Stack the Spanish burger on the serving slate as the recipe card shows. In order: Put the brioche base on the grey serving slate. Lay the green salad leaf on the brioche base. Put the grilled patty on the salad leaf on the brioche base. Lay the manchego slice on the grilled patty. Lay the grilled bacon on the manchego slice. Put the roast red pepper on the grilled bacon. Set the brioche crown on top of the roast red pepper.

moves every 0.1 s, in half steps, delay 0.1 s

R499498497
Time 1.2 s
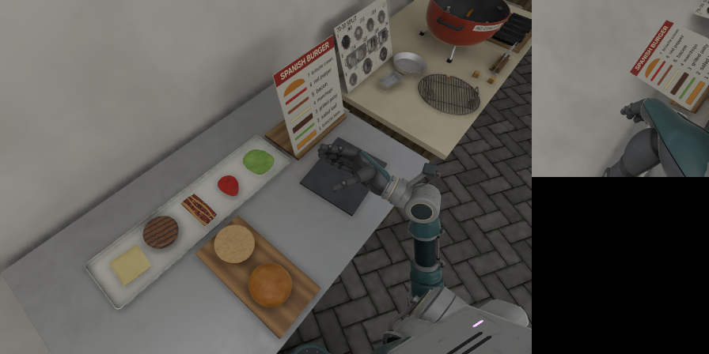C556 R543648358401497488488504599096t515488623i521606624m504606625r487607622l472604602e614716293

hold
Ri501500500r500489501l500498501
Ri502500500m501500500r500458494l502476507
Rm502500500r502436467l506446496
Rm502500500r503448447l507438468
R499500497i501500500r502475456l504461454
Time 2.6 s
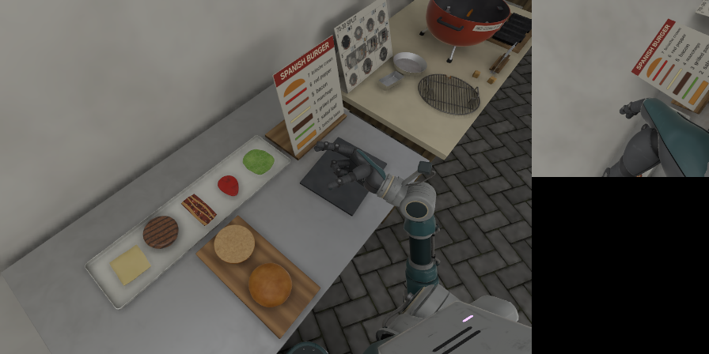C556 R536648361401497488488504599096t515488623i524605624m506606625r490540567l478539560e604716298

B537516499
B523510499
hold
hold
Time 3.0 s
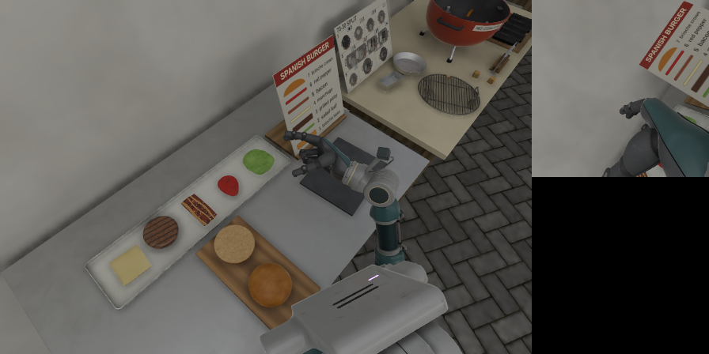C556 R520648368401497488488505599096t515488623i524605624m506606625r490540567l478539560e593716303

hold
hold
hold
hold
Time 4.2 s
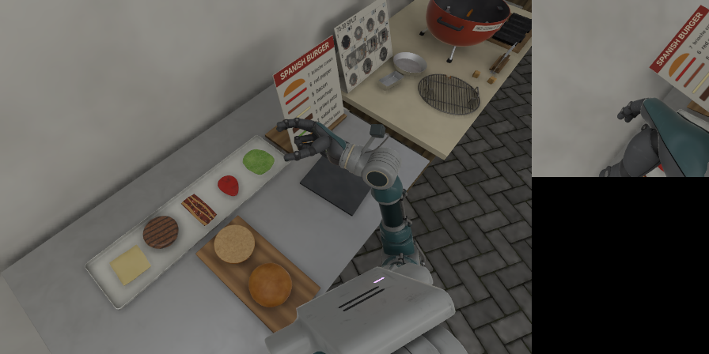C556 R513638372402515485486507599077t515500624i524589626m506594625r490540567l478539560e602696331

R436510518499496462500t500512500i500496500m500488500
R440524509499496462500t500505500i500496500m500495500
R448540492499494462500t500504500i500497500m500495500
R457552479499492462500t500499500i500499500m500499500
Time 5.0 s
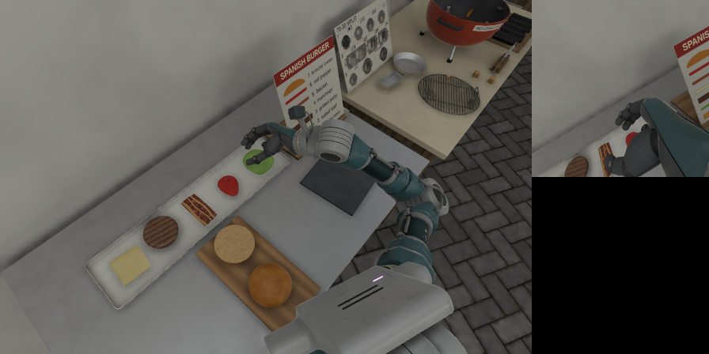C556 R494657368426563477484517597047t515516624i524578625m506578625r490540566l479539559e602669350

R480572441499490462500
R479568443499490462500
R477560451501488462500
R475554456501488461500
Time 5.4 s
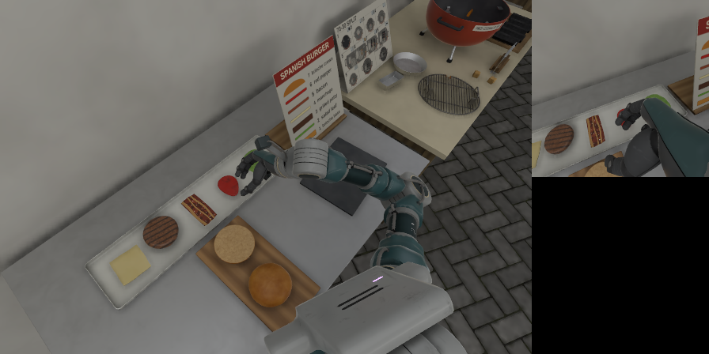C556 R491672357448580471483523596050t515515624i524579625m506580625r490540566l479539560e589672355

R473552464501488461500
R470554470501488462500e430492521
R472560475501488465500e450476520
R475562479502490470500e460472518
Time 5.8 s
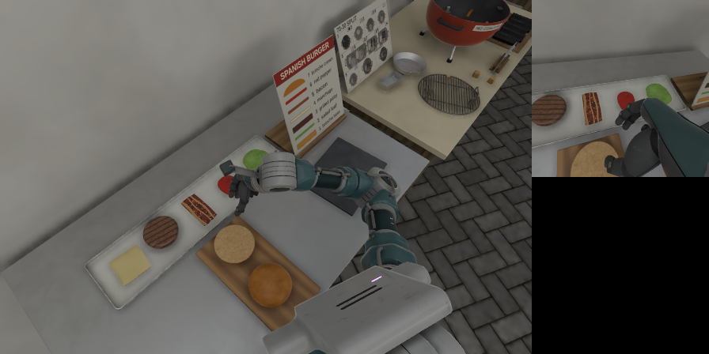C556 R486684350474591468481527594050t515514624i524579625m506580625r490540566l479539560e574671360

R480558486502492479500e475484510
R488548492502496487500e488496503
R494528495501498494500e496502500
hold
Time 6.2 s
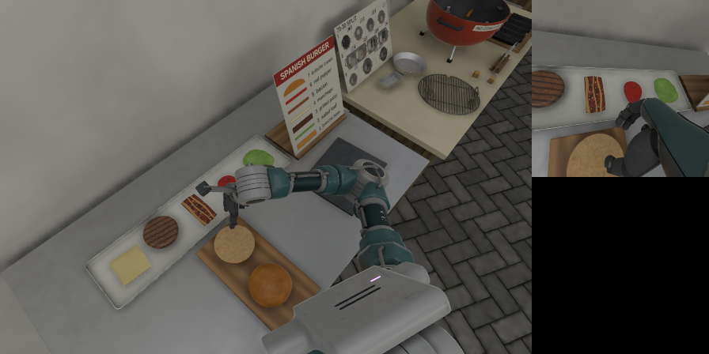C556 R483696348489594468481529594050t515514624i524579625m506580625r490540566l479539560e570669361

hold
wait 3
R500498496
R501498494
hold
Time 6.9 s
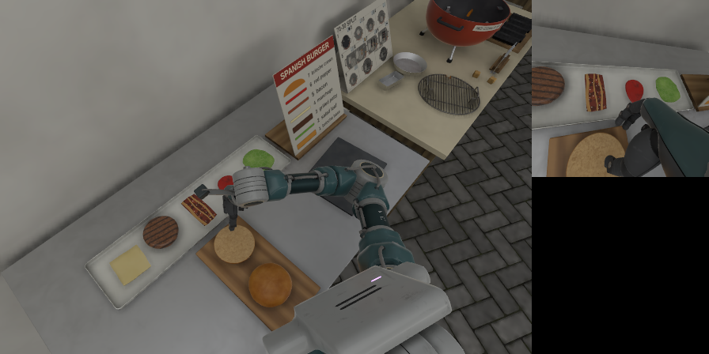C556 R483696348489594468481530594050t515514624i524579625m506580625r490540566l479539560e569669361

hold
hold
R506504496500510500500
R512514495500520500500e511494501
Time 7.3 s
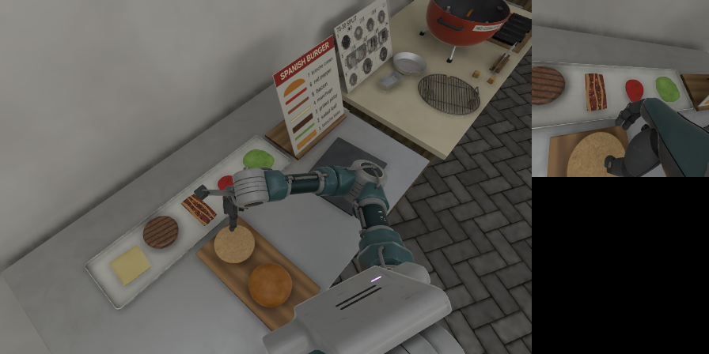C556 R484696348488594468483530594050t515514624i524579625m506580625r490540566l479539560e570669361

R512532493502526501500e515492501
R512548493502524501500e515504496
R510556494500516500500
R504552495
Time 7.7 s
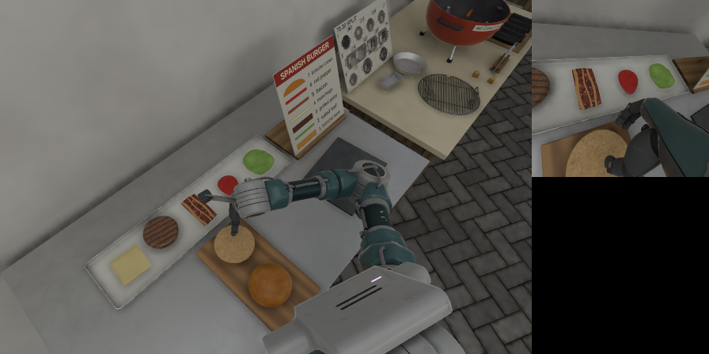C556 R486705347483594471498529596050t515514624i524579625m506580625r490540566l479539560e572670360

R501540498500502500500
R499528497
R499514497
hold
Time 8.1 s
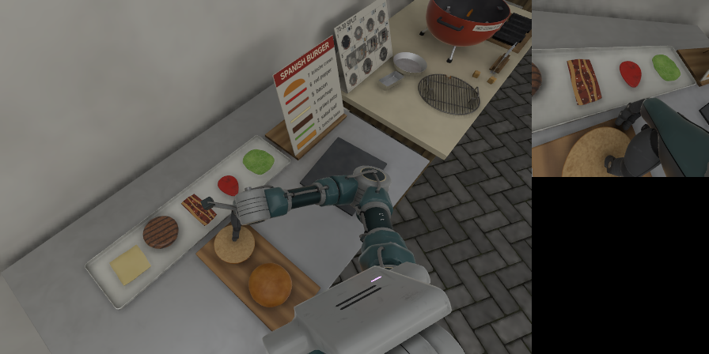C556 R486711347483594471499529596050t515514624i524579625m506579624r490540566l479539560e573673359

hold
R499502493504500500500t500506500i500495500m500496501
R501502489509500500500t500512500i500489500m500490501
R500502487t500512500i500488500m500489501
R501502489t500511500i500489500m500489500
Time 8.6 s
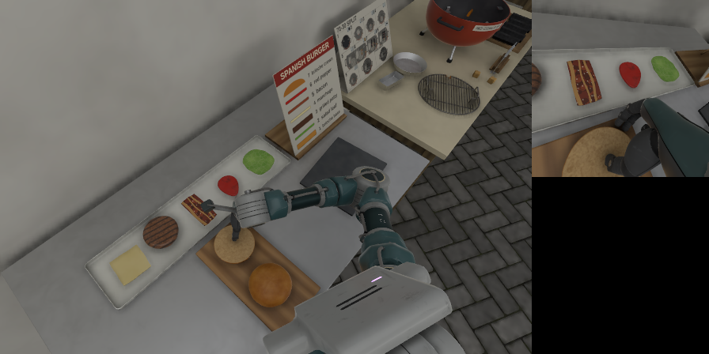C556 R486712346483595475499525597036t515521624i524572625m506572625r490540566l479539560e572673359

R500502491t500510500i500489500m500488500
R501502494496500503500t500510500i500493500m500490500
R499500493494500504500t500505500i500494500m500494500
R501500494492502503500t500506499i500496499m500496499
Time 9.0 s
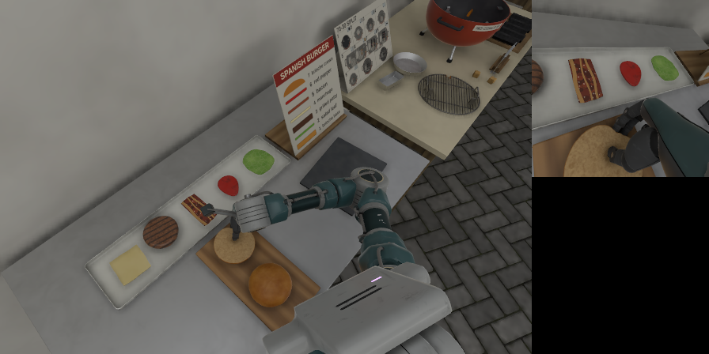C556 R486712345482595474499527596017t515529625i524562626m506561626r490540566l479539560e573674358

R501500494489502504500t500504499i500498500l500500499
R502500496487502505500t500509498i499496499m500495498r500500499l500500498
R501500498484502506500t501512496i499495498m500493497r500500497l501500497
R500500500483502507500t501514496i499494498m500493497
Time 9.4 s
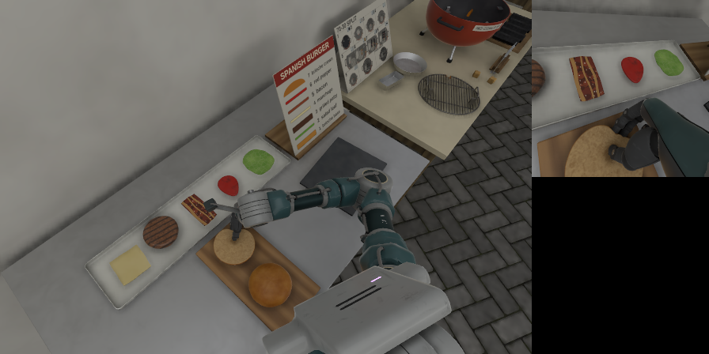C556 R486712345479592466499534594013t515532625i524560626m506559625r490540565l478539559e576674358

R502500501481502506500i499495498r500500497l501501497
R502500501479504507500r500500497
R502500501472504506500l500500498
R501500503471504506500r500500497l500500498
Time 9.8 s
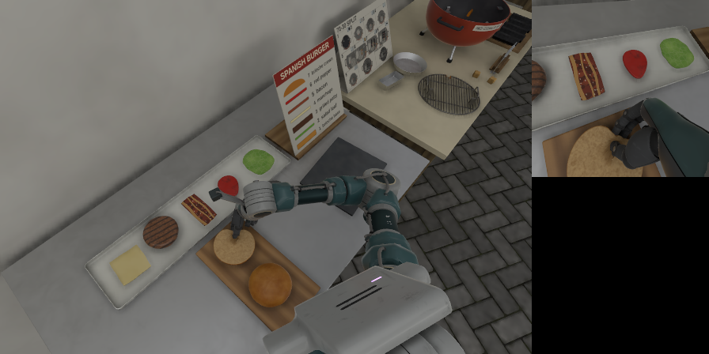C556 R486712345473584454499548588005t516537623i523557624m506556624r490540561l479540556e581673357

R501498503478504505500l500500498
R500498500488502503500r500501497l500501498
R501500498495500502500l500501498
Rr500501498l500501498
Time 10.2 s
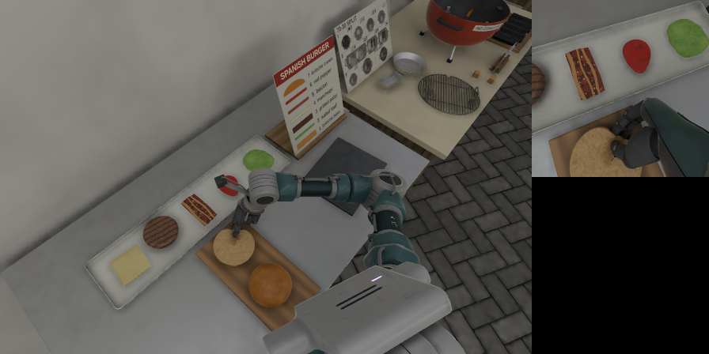C556 R486712345470576443499560580004t516538623i523556624m506556624r490541558l478540553e583673356

Rr500501498
R499498497l500501499
Rr500501499
Rr500502499
R500498496
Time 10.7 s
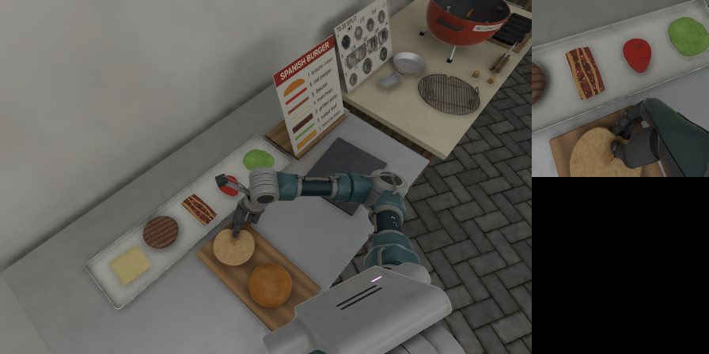C556 R486712345470576442499560580003t516538623i523556624m506556624r490542556l478542551e583673356

R501488494
R499474493
R499460488
R500452482e493480510
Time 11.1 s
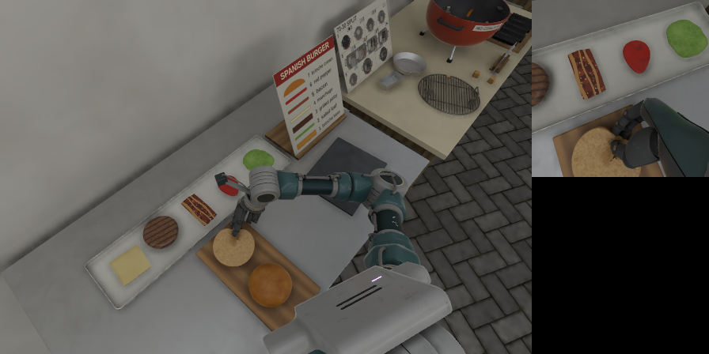C556 R486707344470576442499560580003t516538623i523556624m506556624r490543556l478542551e583672357

R500444478
R500438473
R501436467
R501438462
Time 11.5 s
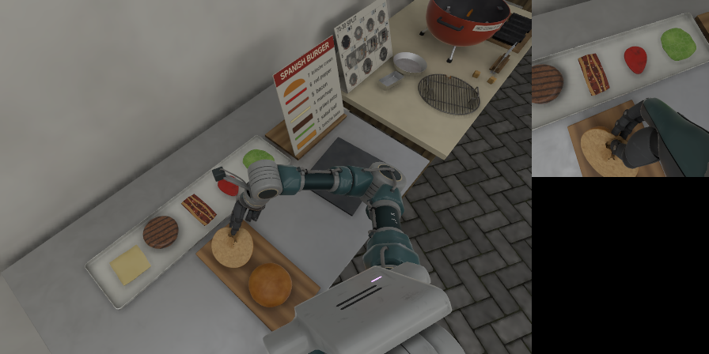C556 R486695339470576443499560580003t516538623i523556624m506556624r490543556l478542551e579668359

R501442458
R500446455
R501454458
R500464464i500497500e482478509
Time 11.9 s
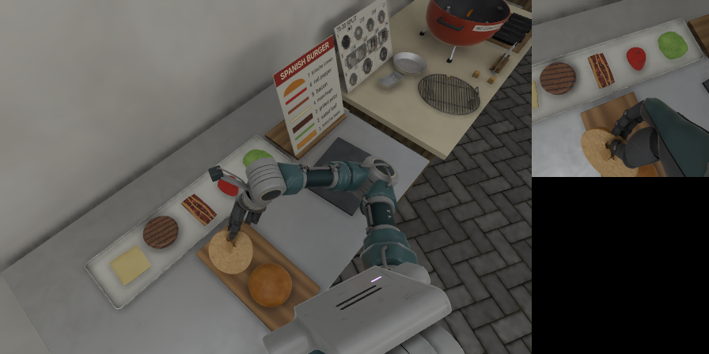C556 R486684331470576443499560580003t516538623i523556624m506556624r490543556l478542551e573665362

R500480478e495480506
R501492489m500496499
Rt500507498
hold
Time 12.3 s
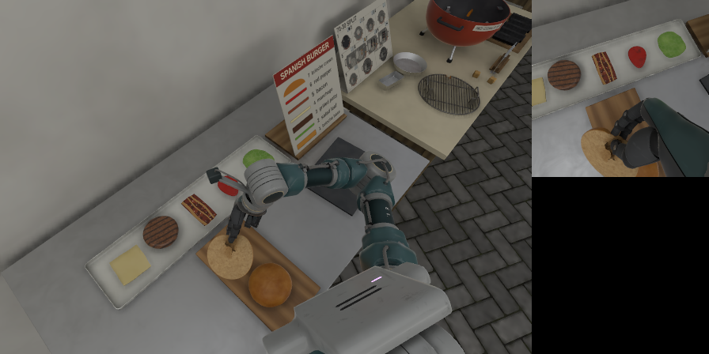C556 R487682328470576443499560580002t516538623i523555625m507555624r490543556l478542551e572662363

Rt500506498
Rt500505498m499497499
R509492504499504502500t500502500i500499500m499498500r499499501
R525476517499510502500t500501500i500501500m500499500r500499502l501499502
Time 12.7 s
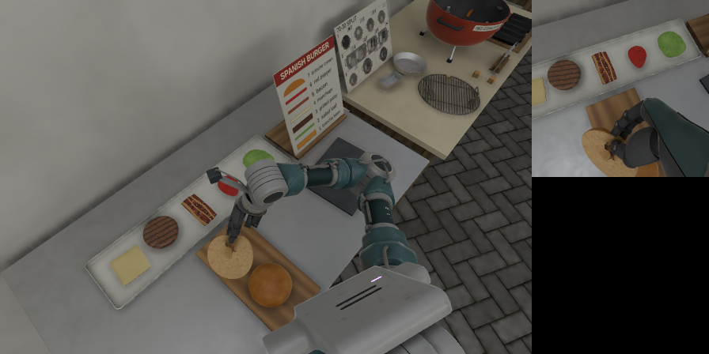C556 R487681329469576443499560580003t515538623i523555625m506555625r490543556l478542551e573662362

R549470535500520504500t500501500m500499500r500498504l501499503
R570472552498528508500t500501500r500499504l501498503
R587482563497532510500r500499504l500499503
R593492565500534509500t500501500m500499500
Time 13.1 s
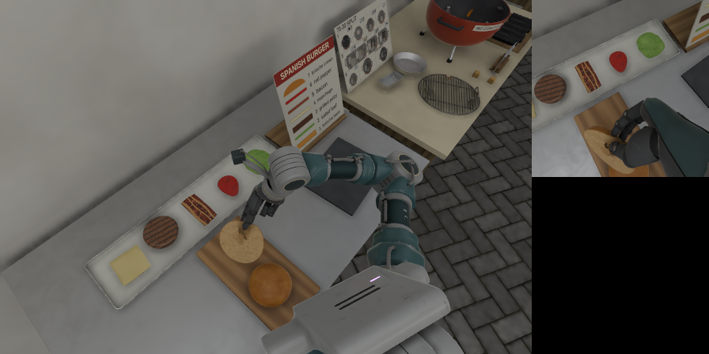C556 R500676339456573448511561578005t515536624i523556625m506555625r490541560l479540555e594656358

R592498567500536509500r500499503l500500502
R590500566499534506500t500501500l501499502
R591502569500534504500
R591504569500532504500r500500501e589396399
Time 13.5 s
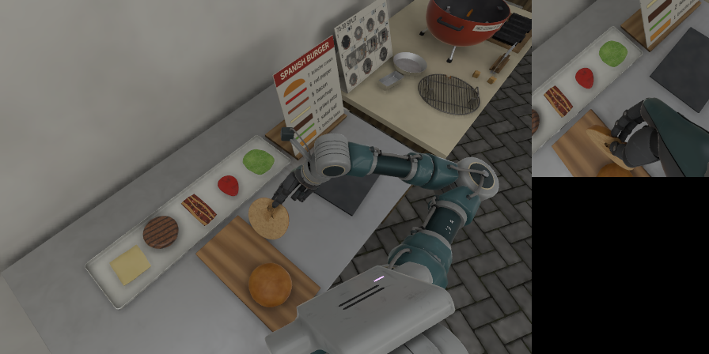C556 R518676354441571461526563573005t515536625i523556625m506555625r490540563l479539557e621639340

R591504569499532502500r500500501l500500501e567414408
R591502569499530502500e546432420
R591504569499530502500e534448430
R591504569497528501500
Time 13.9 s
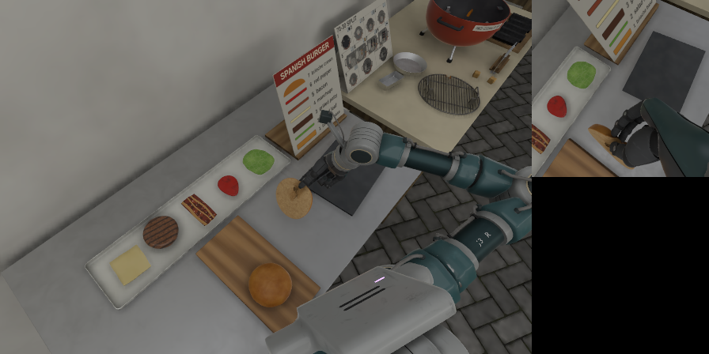C556 R537677369432569474540564565005t515536625i523556625m506555625r490540564l479539558e632624323

R589502568498528499500r500500501
R589502568496528498500
R587504567496528498500
R587506567496526498500
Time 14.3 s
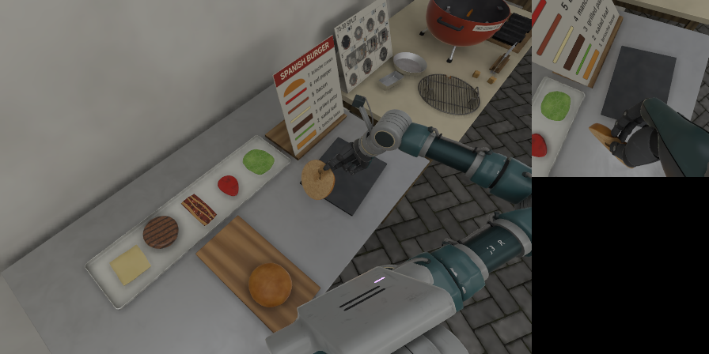C556 R556678384428568486552566554005t515536625i523556625m506555625r490540565l479539558e634619316

R587512567496524498500
R586522566495524497500
R574534558496522498500
R557550543498518499500
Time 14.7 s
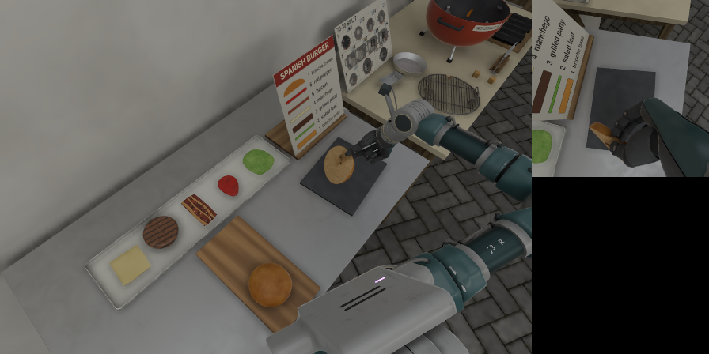C556 R573683398427569496561567542005t515536625i523556625m506555625r490540565l479539558e634619317

R538554527499510497500
R525552517
R522548515
R523546516500500500500
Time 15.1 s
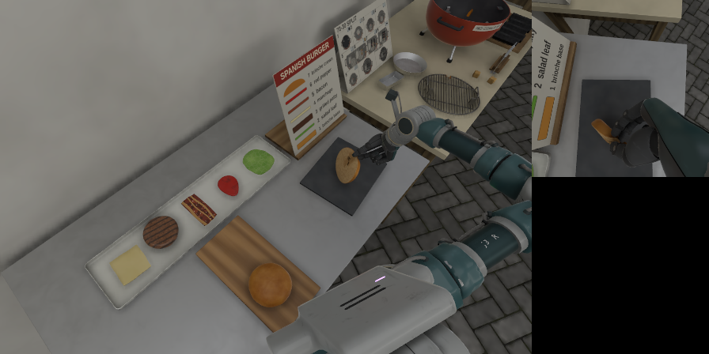C556 R580694403428569498563567539005t515536625i523556625m506555625r490540565l479539558e633621320

R526544515498500499500
R526546515i500500501
R526546515499498497500
R522546515
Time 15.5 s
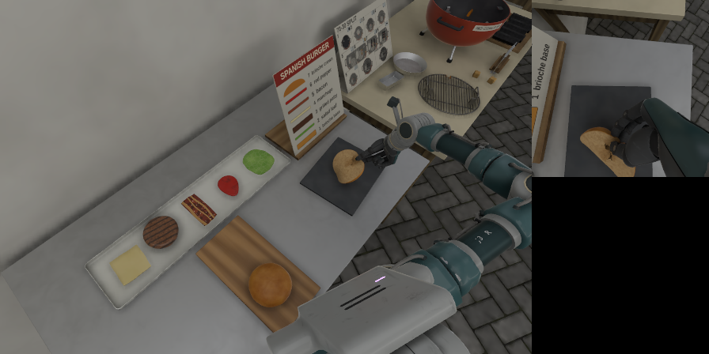C556 R586703407428569497563567539004t515536624i523556626m506555625r490540565l479539558e632625324

R517544511i500499500m500499500
R511538505498500499500
R504526500
R500510500t500501500i500499500
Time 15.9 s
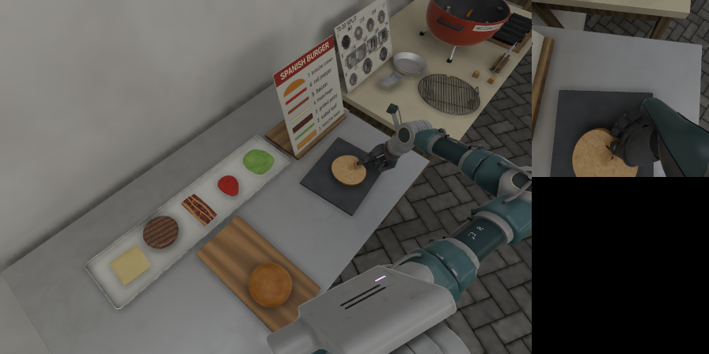C556 R589711409428570496563567539004t515537624i523556626m506555625r490540565l479539558e630628327

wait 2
Ri500499500m500498500
Rt500500499i500500499m500500499
R501498498t500495500i500505500m500506500l500500501
R501496498t500490500i500512500m500513500r500500501
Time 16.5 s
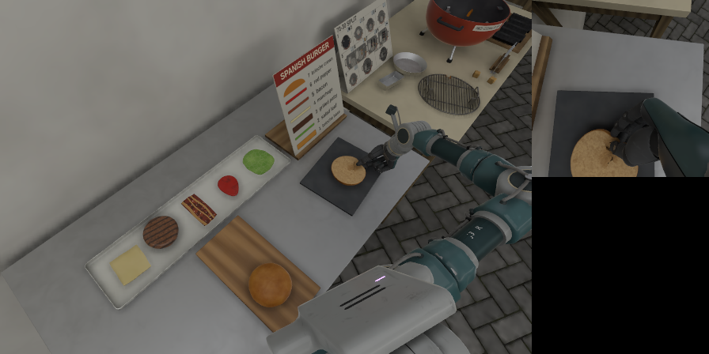C556 R589712409429570496563567539004t515536624i524555625m506554625r490540565l479539558e630628327

R503494499t500489500i500513500m500514500
R504494500t500492500
R507494504
R509494504
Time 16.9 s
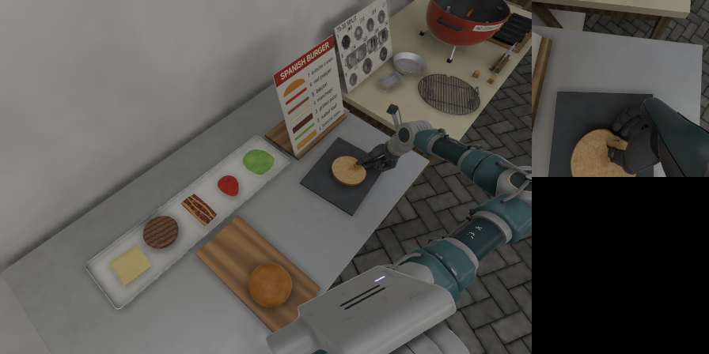C556 R590711409428570496563567539028t515526624i524569625m506569625r490540566l478539559e630628327

R511492505
R513488506503500499500
R514484507504500495500
R514476507507500490500
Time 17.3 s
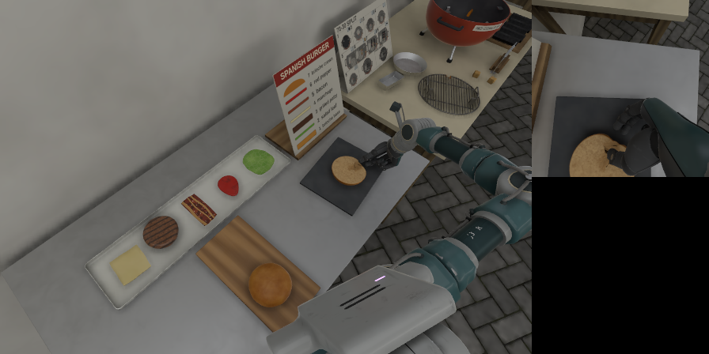C556 R592709411429570497564566539030t515525624i524569625m506569625r490540566l478539559e630627327

R509468504511500483500
R503458499513500478500
R495452493515500474500e506482483
R484450488518500473500
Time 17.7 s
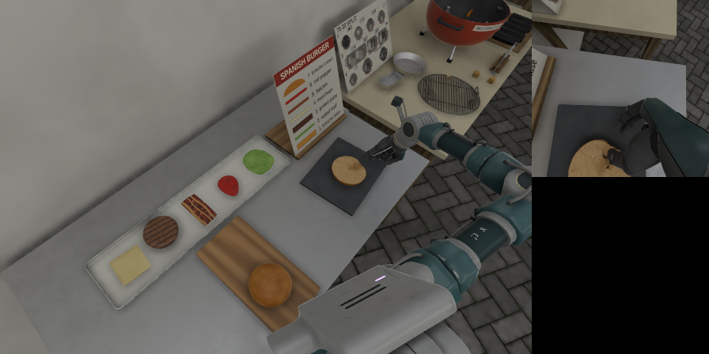C556 R595703412439579502571554544030t515525624i524569625m506569625r490540566l478539559e631623324

R473448482519500471500
R468454480518500473500
R464464478516500477500
R471478481511500483500
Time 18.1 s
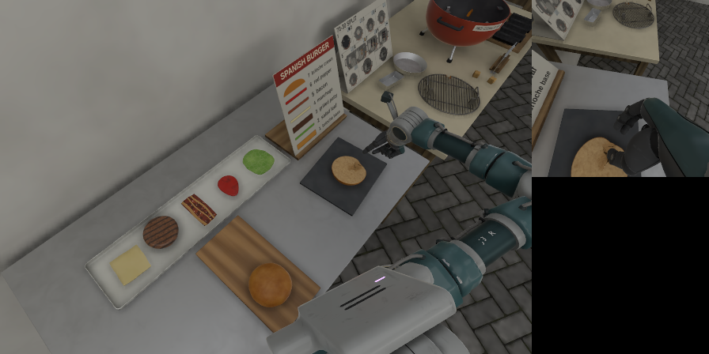C556 R590693410455588513580533550030t515525624i524569625m506569625r490540566l478539559e632619321

hold
R495498496
hold
R499498497
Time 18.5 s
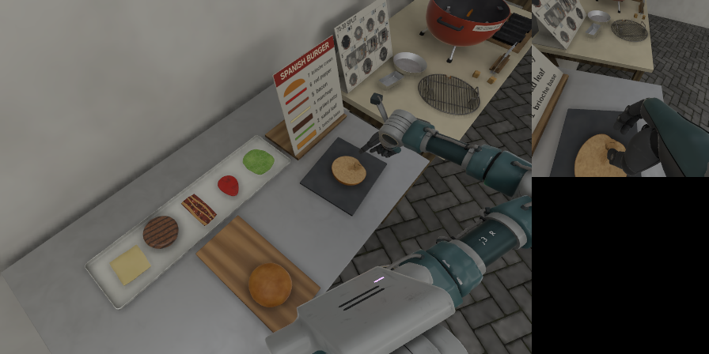C556 R588692408460590516582527550030t515525624i524569625m506569625r490540566l478539559e631618321

Rt500499500i500502500m500499500
Rt500491501i499511502m499492496
Rt499478502i496524502m499481479
Rt500469500i494529500m499475460
Rt500472497i493525496m500484458
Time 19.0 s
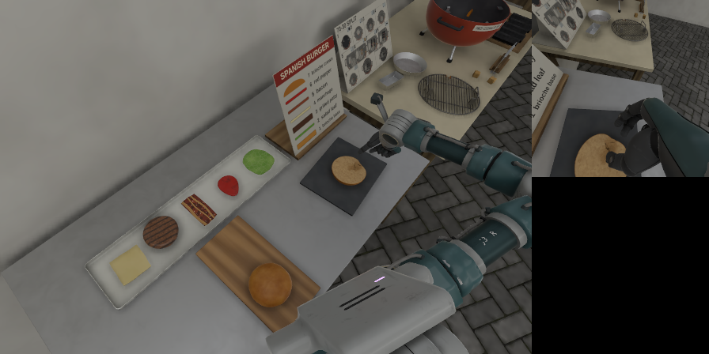C556 R588691408460590515582528550045t515511626i522587628m506555612r490540566l478539559e631618321

Rm501494472
hold
Rt500497499m500500495
hold
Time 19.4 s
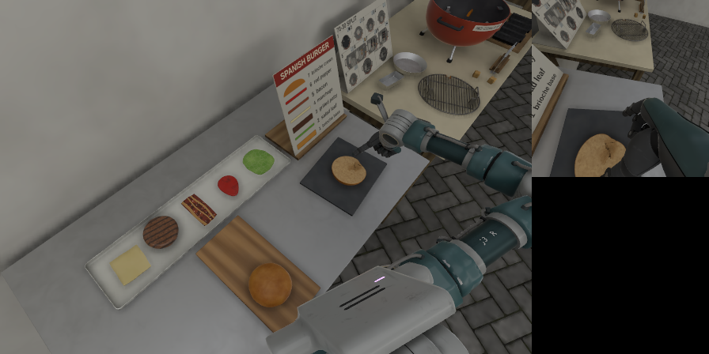C556 R588691408460590515582528550071t515489623i516605624m506544576r490540566l478539559e631618321

R495496497
R478484500503494499500
R454474502505488498500
R427486500510482498500
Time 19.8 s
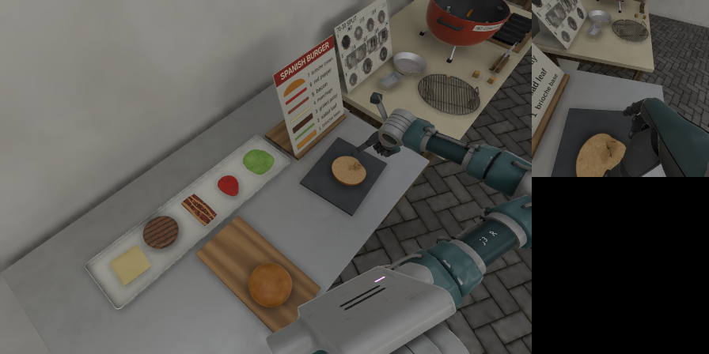C556 R585689409460590515581527553072t515488623i516606624m506544574r490540566l478539559e631619322

R404508491512478499500
R397522470512476499500
R399524451512476499500
R406520432511476496500
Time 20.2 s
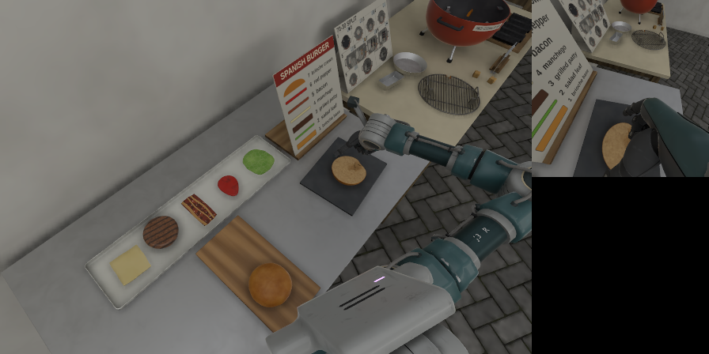C556 R566691405459590516572521567072t515488623i516606624m506544574r490540566l478539559e629624328

R413518422507476495500
R416514417504478493500
R415512418504478493500
R409508427503476490500
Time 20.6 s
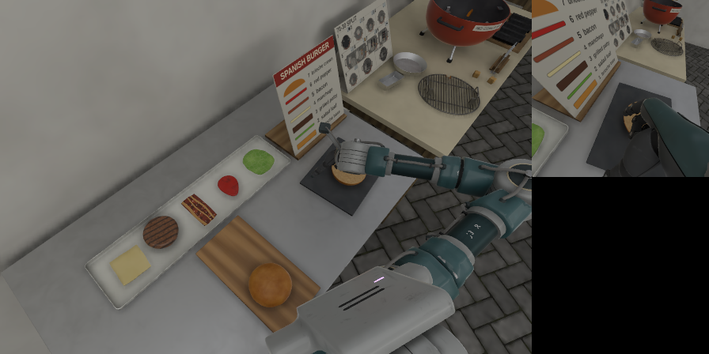C556 R548695390460591514561515578072t515488623i516606624m506544574r490540566l478539559e626630334

R402506441502476487500
R397504479500476482500
R396500521499476479500e404612573
R407500559499480479500
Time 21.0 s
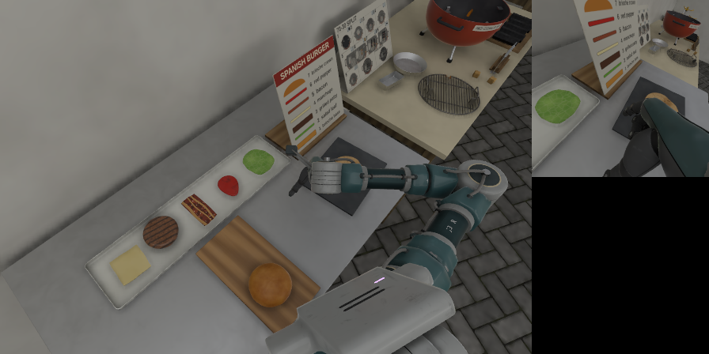C556 R528696382468594508547508588072t515488623i516606624m506544574r490540566l478539559e611652348

R420500581500484482500
R434506590501486485500
R443510594500488487500
R449520591502490487500
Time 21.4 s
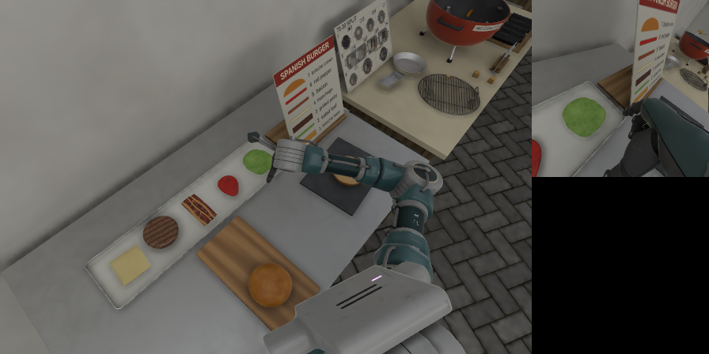C556 R513697399480598504537504593072t515488623i516606624m506544574r490540566l478539559e591663357

R454528580503492490500
R467536553504494493500
R480534528502496496500
R493522510503498499500
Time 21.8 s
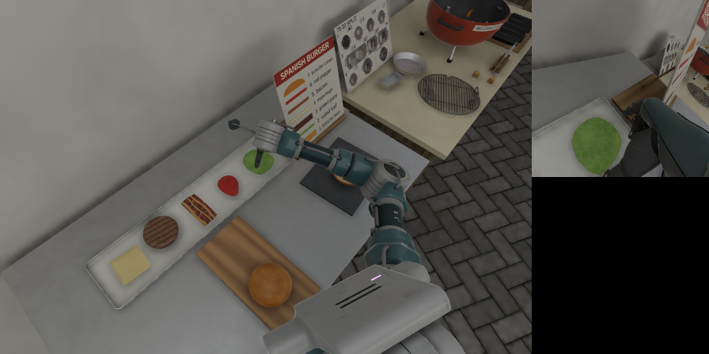C556 R504703413487599503532502595072t515488623i516606624m506544574r490540566l478539559e580667359

R499508502
hold
hold
hold
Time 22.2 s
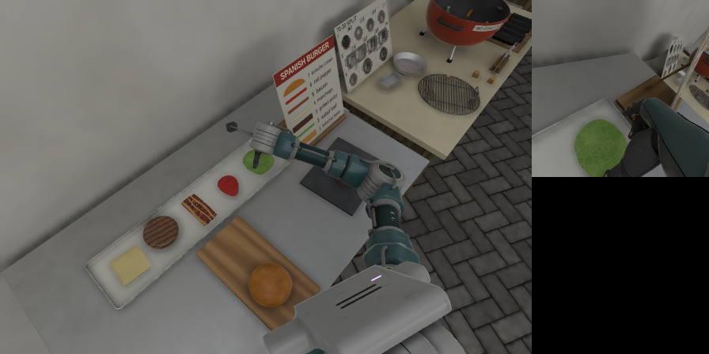C556 R504705414487599504531501595072t515488623i516606624m506544574r490540566l478539559e580668359

R496518498
R494536499
R492548498e495512497
R495544497
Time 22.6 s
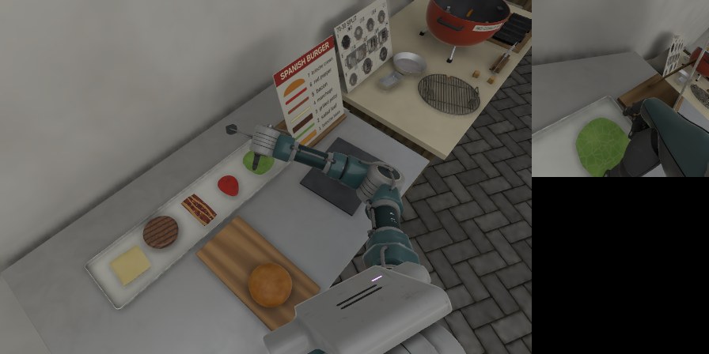C556 R503710415487599504532501595072t515488623i516606624m506544574r490540566l478539559e579669359

R497536496
R497526496
R497514496
R499504497
